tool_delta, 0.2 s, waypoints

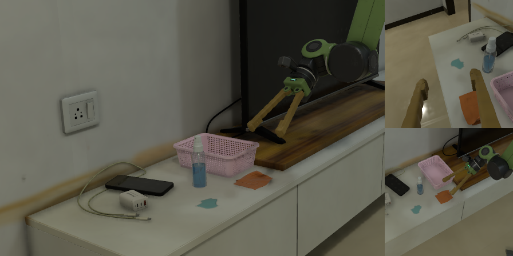R 165 408 1415, -61 57 -56, -66 3 75, 77. Camera 563, -1 27 96, 100 4 0

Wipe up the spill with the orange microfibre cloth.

R464527510499497497500
